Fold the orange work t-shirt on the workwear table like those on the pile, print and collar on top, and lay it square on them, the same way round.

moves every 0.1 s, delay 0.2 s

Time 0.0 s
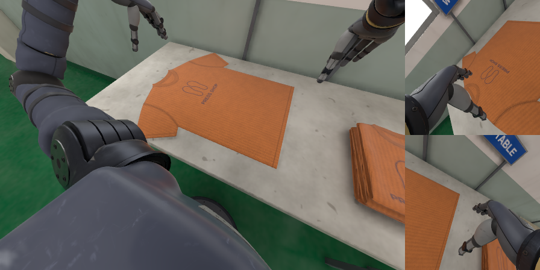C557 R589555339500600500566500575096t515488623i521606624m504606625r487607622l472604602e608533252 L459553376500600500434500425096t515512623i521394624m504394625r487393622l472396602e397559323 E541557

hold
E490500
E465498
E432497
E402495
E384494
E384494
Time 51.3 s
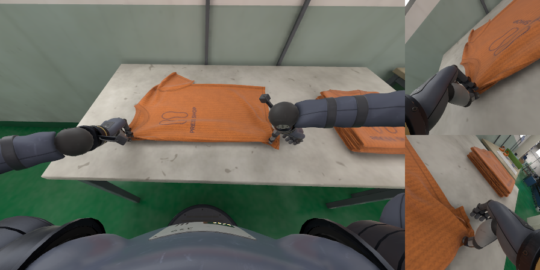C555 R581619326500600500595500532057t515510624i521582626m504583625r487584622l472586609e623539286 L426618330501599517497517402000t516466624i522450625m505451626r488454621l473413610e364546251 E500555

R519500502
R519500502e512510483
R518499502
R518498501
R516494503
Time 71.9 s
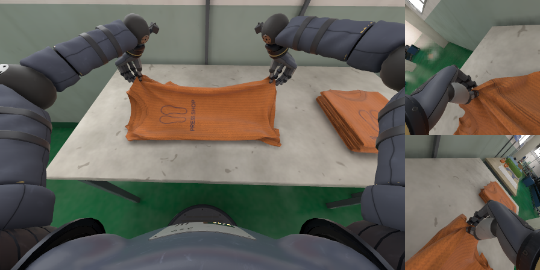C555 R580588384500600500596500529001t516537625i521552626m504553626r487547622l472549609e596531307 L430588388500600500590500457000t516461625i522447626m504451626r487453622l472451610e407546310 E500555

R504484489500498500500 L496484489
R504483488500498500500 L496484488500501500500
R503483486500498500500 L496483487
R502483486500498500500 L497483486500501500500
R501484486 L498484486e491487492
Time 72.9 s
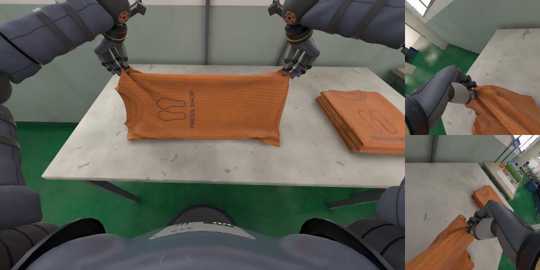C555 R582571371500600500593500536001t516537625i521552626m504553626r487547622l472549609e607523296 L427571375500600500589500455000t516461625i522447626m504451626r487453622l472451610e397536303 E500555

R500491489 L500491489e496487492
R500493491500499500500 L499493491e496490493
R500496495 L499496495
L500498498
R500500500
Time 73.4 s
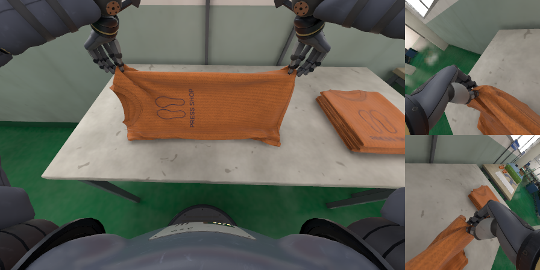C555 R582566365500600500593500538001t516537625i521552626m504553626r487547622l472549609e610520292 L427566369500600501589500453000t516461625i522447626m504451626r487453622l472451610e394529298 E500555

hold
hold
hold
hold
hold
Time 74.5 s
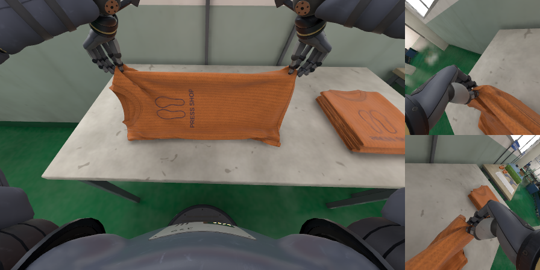C555 R582566364500600500592500538001t516537625i521552626m504553626r487547622l472549609e610520292 L427566368500600501589500454000t516461625i522447626m504451626r487453622l472451610e394528298 E500555

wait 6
R500497495499499500500 L499498496
R500495490 L498495492499501501500e497492494
R501493487500499500500 L499493488e496487491
R501492485500498500500e506492489 L500492485500502500500e494486488
R500493484500498500500e505488487 L499492484e493486487
R499493483500498500500e506491487 L499492483500502500500e494486486
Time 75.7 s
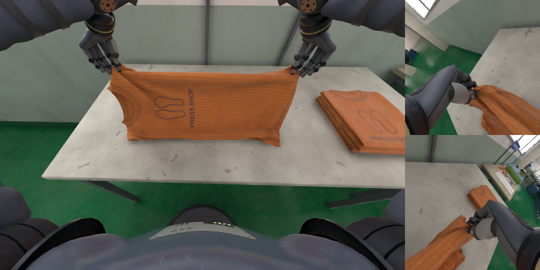C555 R582564360500600500592500540001t516537625i521552626m504553626r487547622l472549609e612520290 L427564365500600500588500452000t516461625i522447626m504451626r487453622l472451610e393526296 E500555

R499493481500498500500 L499494482e493486485
R500494480500497500500 L499495480500502500500e493487484
R500495480500497500500 L500494479e493488484
R500496479499498500500e508496486 L499494479499502500500e492492485
R500496479499498500500e506492484 L499496479499502500500e492493485
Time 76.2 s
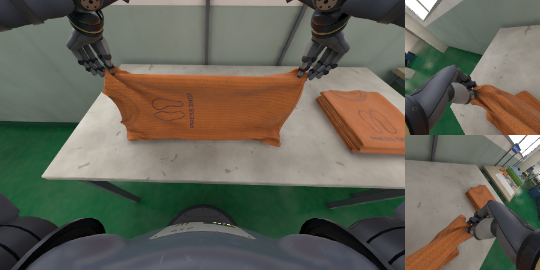C555 R582561350500600500590500544001t516537625i521552626m504552626r487547622l472549609e616516283 L426561355500600500586500449000t516461625i522447626m504452626r487453622l472451610e389518288 E500555

R499497479500497500500e507495485 L499498479500502500500e493492484
R499497480500497500500 L499498480e493495486
R500498481500498500500 L500497481500501500500e492499488
R501499483499498500500 L500498483499502500500e493501490
R500499484499498500500 L499499485
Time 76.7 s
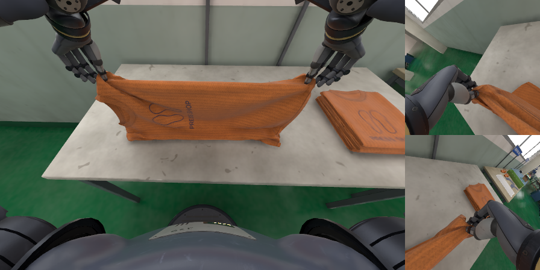C555 R582559339500600500588500548001t516537625i521552626m504552626r487547622l472549609e620514275 L426559344500600500585500447000t517461625i522447626m504452626r487453622l472451610e385514280 E500555

R499499486500498500500 L499500486500501500500
R500500489 L499500488500501500500
R501500493
L500500499
hold
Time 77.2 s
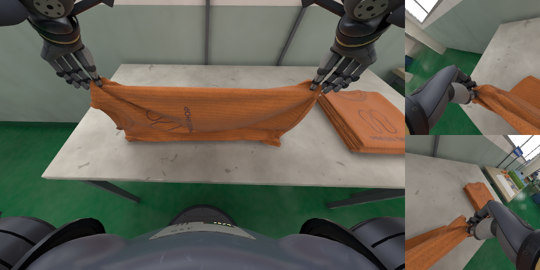C555 R582559332500600500586500550001t516537625i521552626m504552626r487547622l472549609e624516271 L425559336500600500583500445000t517461625i522447626m504452626r487453622l472451610e382515275 E500555

R500500501 L500500500
hold
hold
hold
hold
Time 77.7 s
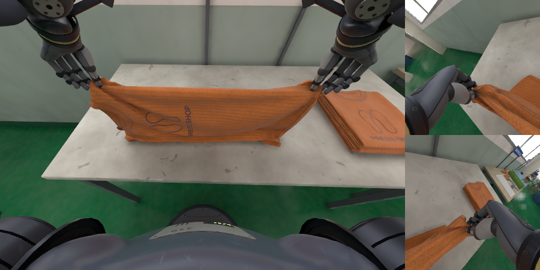C555 R581559331500600500586500550001t516537625i521552626m504552626r487547622l472549609e624516270 L426559336500600500583500445000t517461625i522447626m504452626r487453622l472451610e381515275 E500555

hold
hold
hold
hold
hold
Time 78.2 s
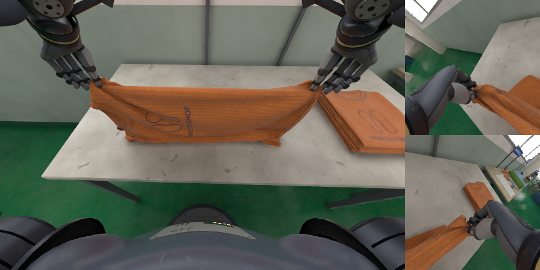C555 R581559331500600500586500550001t516537625i521552626m504552626r487547622l472549609e624516270 L426559336500600500583500445000t517461625i522447626m504452626r487453622l472451610e381515275 E500555

hold
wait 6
R500504502 L500503501
R500508504500500499500 L500507503
R500510505500501499500 L500510504
R500511505 L500511505500499500500
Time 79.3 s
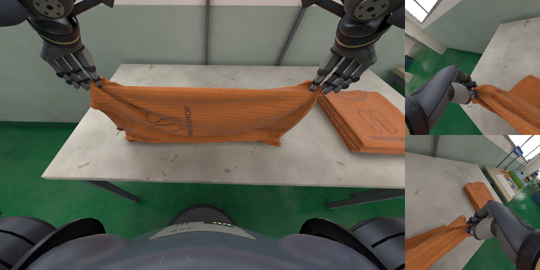C555 R581559332500600500586500550001t516537625i521552626m504552626r487547622l472549609e624516271 L426559336500600500583500445000t517461625i522447626m504452626r487453622l472451610e381515275 E500555

R500512505500501500500 L500512505
R500512506500501500500 L500512506500499500500
R500512508500502500500 L500512508
R501512510 L499512510500499500500
R501512511500502500500 L499512512
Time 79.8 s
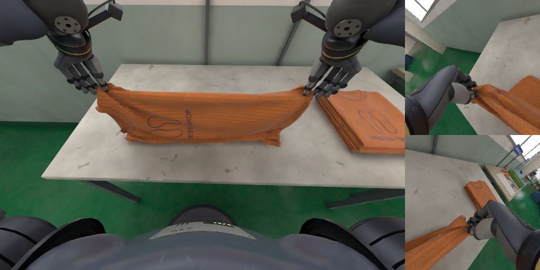C555 R581566335500600500587500549001t516537625i521552626m504552626r487547622l472549609e623518274 L426565339500600500584500446000t517461625i522447626m504452626r487453622l472451610e382517278 E500555

R501512512 L500512512500499500500e505500508
R500512513500502500500 L501512513
R500512514 L500513513501499500500
R501513514500502500500 L500514514
R501514514501502500500e493501509 L500514514500498500500
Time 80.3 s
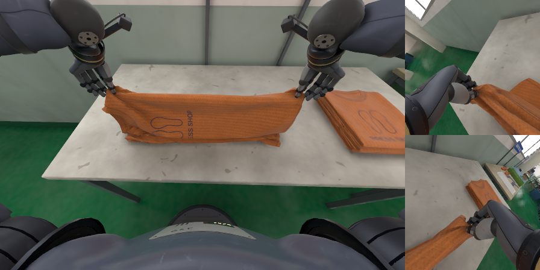C555 R582573341500600499589500546001t516537625i521552626m504552626r487547622l472549609e621519278 L426572345500600499585500447000t517461625i522447626m504452626r487453622l472451610e384519282 E500555

R500514515501502500500 L500514515
R501514515500502500500 L500514515
R501515515500502500500 L501514515501499500500
R501515515500502500500 L500515515
R500514515500502500500 L500515515500499500500e509502511
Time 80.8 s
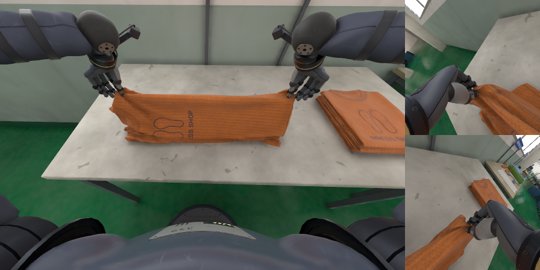C555 R582580349500600499591500542001t516537625i521552626m504552626r487547622l472549609e617520284 L426580353500600499586500449000t517461625i522447626m504452626r487453622l472451610e387521288 E500555

R500515515501502500500 L500515516500498500500
R500515516501502500500 L501515516
R501515516500502500500 L500515516500499500500
R501515516500502500500 L500514516500499500500
R501515516500502500500 L500514516
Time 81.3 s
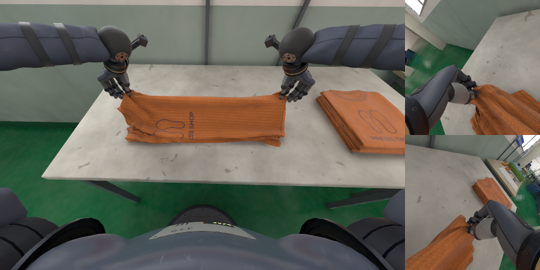C555 R582588357500600500592500539001t516537625i521552626m504552626r487547622l472549609e613523291 L426588361500600500587500451000t516461625i522447626m504452626r487453622l472451610e392524294 E500555

R500514517500502500500 L501514516501499500500
R500513517501502500500 L500514517501498500500
R501513517501503500500 L500513517
R501513516 L500513517500499500500
R500513516500502500500 L500513516
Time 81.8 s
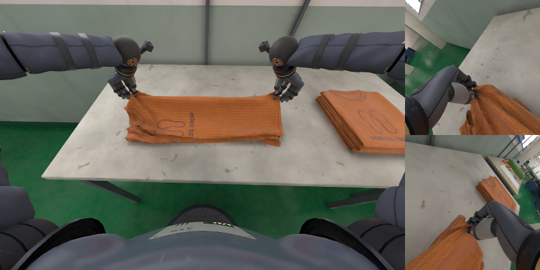C555 R582596367500600499594500535001t516537625i521552626m504552626r487547622l472549609e608527298 L427596371500600500589500454000t516461625i522447626m504452626r487453622l472451610e397529300 E500555

R501513516500502500500 L500513516500499500500e512506510
R500513516500502500500 L501513516500498500500
R501513515500502499500 L500512515
R501512515501502499500 L500512515
R500511515501502500500 L500512515501499501500
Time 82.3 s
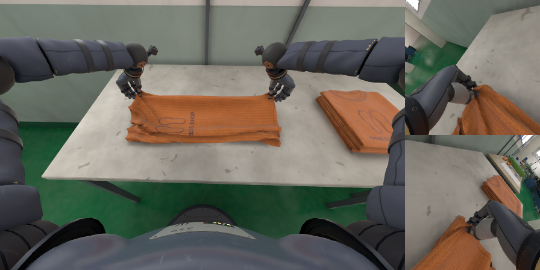C555 R583604376500600499595500531001t516537625i521552626m504552626r487547622l472549609e602532304 L427604380500600499590499456000t516461625i522447626m504452626r487453622l472451610e404533306 E500555

R500511514500502500500 L500511514
R501511514500502500500 L501511513500499500500
R501511513 L500510513
R500509512501501500500 L500510513501499500500
R500509511500502500500 L500509512501499500500
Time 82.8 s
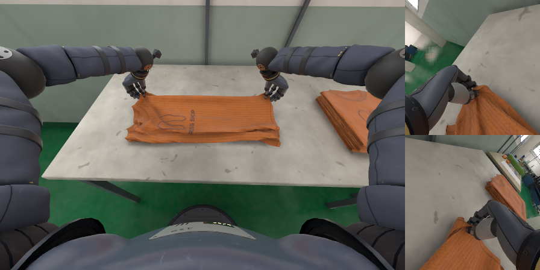C555 R583611384500600499596500527001t516537625i521552626m504552626r487547622l472549609e595538309 L427610388500600499590500457000t516461625i522447626m504452626r487453622l472451610e410539311 E500555

R500509511 L500509511
R500509511500501500500 L500508510500499500500
R501507510501501500500 L501507509
R501506508501501500500 L500507508
R501506507 L500506507
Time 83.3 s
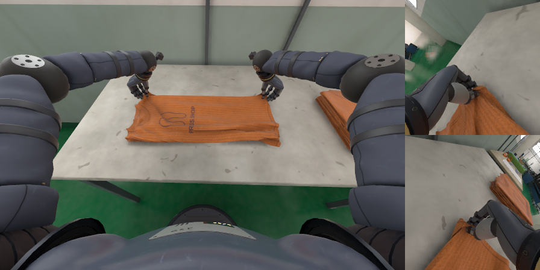C555 R583616390500600499597500525001t516536625i521552626m504552626r487547622l472549609e589543313 L427616395500600500591500459000t516461625i522447626m504452626r487453622l472451610e416544314 E500555

R500504505500501500500 L500503505
L500501502500499500500
L499500500
hold
hold
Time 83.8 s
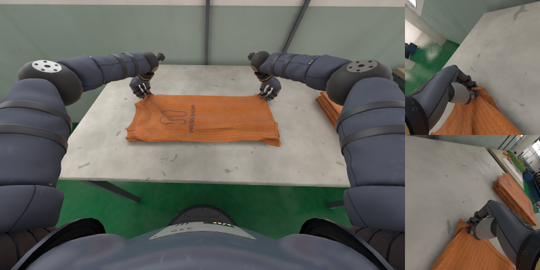C555 R583618394500600499597500523001t516536625i521552626m504552626r487547622l472549609e585547314 L427618398500600499591499460000t516461625i522447626m504452626r487453622l472451610e420547316 E500555

hold
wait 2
R501500499t501518494i499491497m501496498r500503500l499502501 L499500500t500484494i498509496m500504497r500498500l499498500
R502501499t500503498i500507501m500508500r499511501l497511502 L498501500t499500498i499495500m499490500r499489501l498490501
R504501500t499486500i500519501m500518500r499529502l498523501 L497502500t499517500i499481500m500477500r499479501l499478501
R504501500t499479499i500525499m500521499r500526500l501524500 L496502500t499523500i499480499m500474500r500477500l500476500
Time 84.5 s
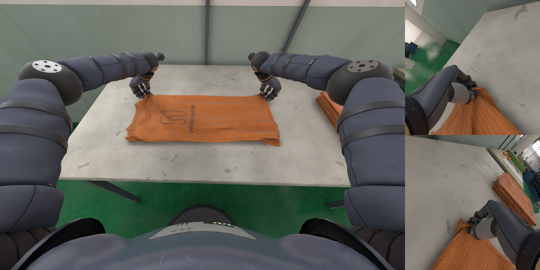C555 R583618393500600500597500523001t516536625i521552626m504553626r487549622l472550610e585546315 L427618398500600500592499460000t516461625i522447626m504451626r487451622l472450610e420547316 E500555

R503501499t500480500i500520499r501518499 L496501500t500522500i499484498m501483499
R503501499i500511498m500509499r501507498l501509499 L497500499t500511500i500490499m500491499r501491499l501491499
R504500499t500497500l501506499 L497499499t500503500m500496500r501493499l502494499e499495499
R504499499l501504499 L496499500
R504499499 L496499500r500497500
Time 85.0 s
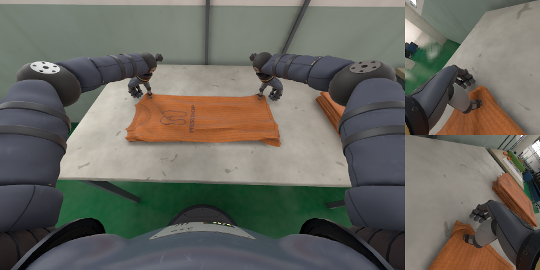C555 R585619393500600500597500523046t515516624i521577626m504576625r487577622l471578610e586547314 L425619397500600500592500460046t515485624i521424625m504424625r487426622l471423610e419548315 E500555

R505500499 L494501499l500499500
R507500499 L493500499
R508500499 L492500499
R510500499 L491500499
R511499498 L489500498
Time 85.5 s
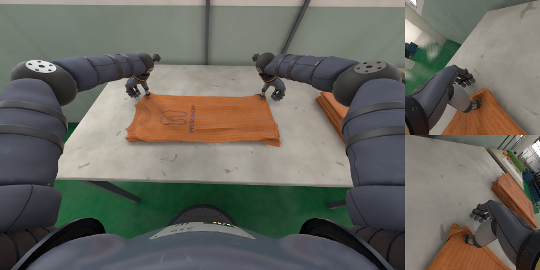C555 R588619393500600500597500523047t515516625i521578625m504577625r487578622l472580609e588547313 L422619397500600500592500460047t515484624i521422625m504422625r488422622l473420609e417547315 E500555

R512499498 L488499498
R513499498 L486498498
R514498497 L486498498
R514496497 L487496498
R513493496 L487493497
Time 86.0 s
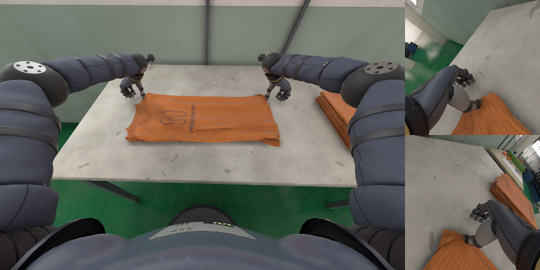C555 R595618392500600500597500523047t515516625i521578625m504577625r487578622l472580609e592546312 L415619397500600500592500460047t515484624i521422625m504422625r487422622l473420609e413547313 E500555

R511489495 L488489496
R509484493 L490484494
R507480492 L493480493
R505478492 L495477492e490484492
R503476492 L497476492e492484493
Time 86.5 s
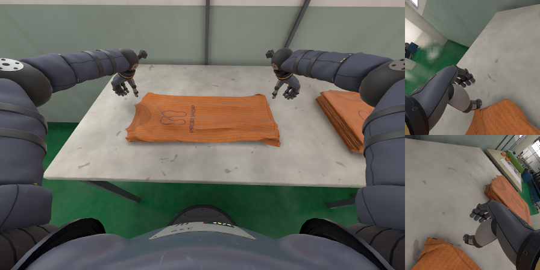C555 R601613389500600500597500523047t515516625i521578625m504577625r487578622l472580609e598543308 L409613394500600500592500460047t515484624i521422625m504422625r487422622l473420609e408544310 E500555

R501477493e505484493 L498477493e493486494
R500480494 L500481494e495488494
R500489497 L500489497
R500497499 L500497499
hold
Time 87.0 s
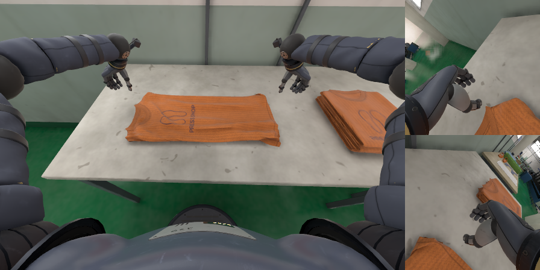C555 R602601385500600500597500523047t515516625i521578625m504577625r487578622l472580609e602535305 L408601391500600500592500460047t515484624i521422625m504422625r487422622l473420609e403536307 E500555

hold
R489499501500498499500t500498500i500502500m500503500r500503500l500502500 L510499493500502500500t500503500i500497500m500497500r500498500l500497500
R477498501500495500500 L522498485501505500500
R470498502500493500500t500498500i500502500l500502500 L528498481501506500500i500498500r500498500l500498500
R468498502500493500500 L530498480500506500500t500501500
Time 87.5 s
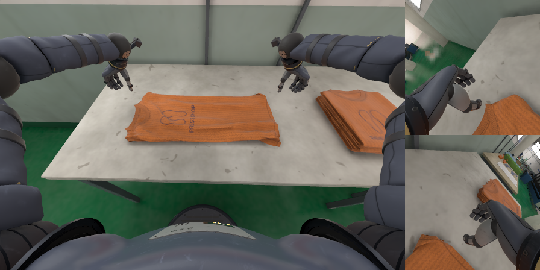C555 R599601386500600500597500525049t515515625i521579625m504579625r487580622l472582609e601534304 L411601389500600500591500458050t515485624i521421625m504421625r487421622l472418609e402535306 E500555

R466499502500493500500 L533498479500507500500
R465499502500492500500 L535499478500507500500e501491498
R463498502500491500500 L536499477500508500500e503490499
R461498503500491500500 L537499476500508500500
R461499503500491501500 L538499475500509500500
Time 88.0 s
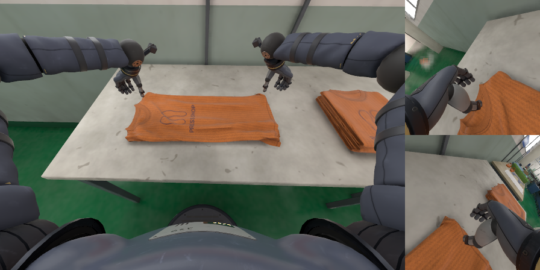C555 R581600387501600500592500539051t515514625i521580625m504580625r487581622l472583609e596533307 L429600377500600501585501447052t515487624i521420625m504419625r487419622l472417609e400531303 E500555

R460500502500490501500 L538500475499509500500
R460501502500489500500 L539500475499509500500e510493504
R461501503500489500500 L539500475500510500500e512493505
R462501503500489500500 L538501475500510500500e514494506
R462501502500489500500 L537501476500510500500
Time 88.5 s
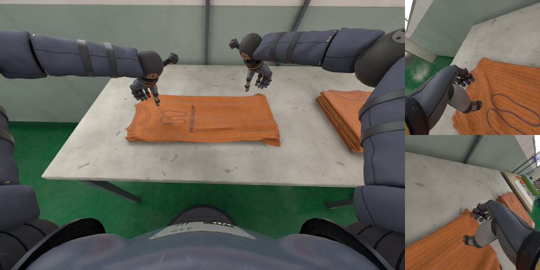C555 R559600388500600499583500556051t515514625i521580625m504580625r487581622l472583609e587532311 L450600364499600501574501433052t515487624i521420625m504419625r487419622l472417609e403527304 E500555

R462502502500489501500 L536502477500511500500
R464502503500488501500 L536503477500511500500
R466503502500488500500 L534503478500510500500
R468503502500488500500 L532503479500511500500e518495506
R469503502500488500500 L530504480500511500500e518496506
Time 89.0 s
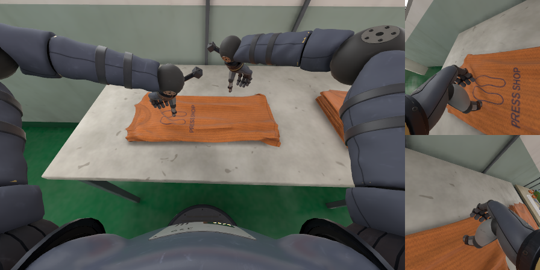C555 R539601390500600499569500572051t515514625i521580625m504580625r487581622l472583609e577533315 L470601351499600502560502420052t515487624i521420625m504419625r487419622l472417609e411525308 E500555

R471504502500488501500 L529504481500511500500
R473505502500488501500 L527504483500511500500
R475505502500488500500 L525505484500510500500
R478505501500489500500 L523506485500510500500
R480506501500489501500 L521506486500511500500
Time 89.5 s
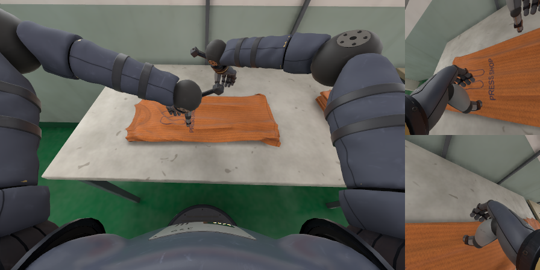C555 R523603391500600499551501586051t515514625i521580625m504580625r487581622l472583609e569535317 L485603341499600503542503409052t515487624i521420625m504419625r487419622l472417609e421525311 E500555

R482506501500489501500 L519506488501511500500e512500503
R483506501501489500500 L517506489501510500500e512500503
R485506501501489500500 L515506490500509500500e509502503
R487507501500490500500 L513507491500509500500e507503503
R490508501500491500500 L511507493500509500500
